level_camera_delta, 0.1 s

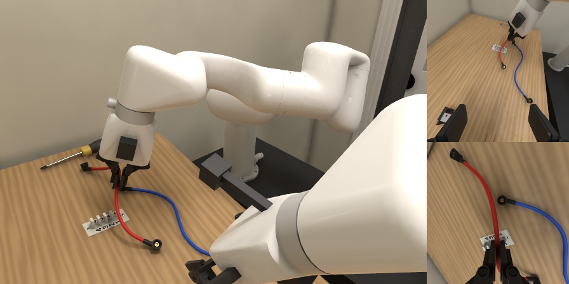R -197 458 630, -30 95 -3, 95 30 9, 6. L 14 352 334, -50 68 53, 65 -11 75, 89. Camera 547, 0 51 86, 100 0 0

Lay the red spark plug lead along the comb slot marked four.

R491482481499484502494 L500500500
